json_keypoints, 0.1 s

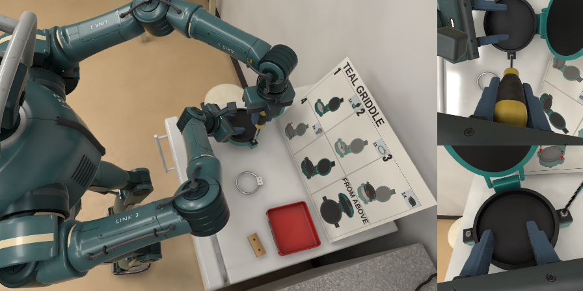R 524 92 909, 69 22 -69, 31 -95 0, 46. L 563 19 1051, 1 0 -100, 100 3 1, 29. Base. Camera 328 -354 1743, 14 41 -90, 97 -23 4
{"right": {"points": [441.4, 64.9, 991.9, 514.1, 123.0, 909.3, 534.3, 60.5, 909.3]}, "left": {"points": [561.8, 19.4, 1170.8, 587.2, 19.7, 1051.0, 538.2, 18.5, 1050.7]}, "base": [0.0, 0.0, 0.000]}

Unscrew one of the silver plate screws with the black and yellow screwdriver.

{"right": {"points": [442.0, 64.1, 984.2, 512.8, 121.5, 899.5, 532.9, 59.0, 899.5]}, "left": {"points": [559.5, 21.8, 1169.5, 569.1, 16.3, 1049.6, 551.2, 26.1, 1049.4]}, "base": [-0.1, -0.2, 0.000]}
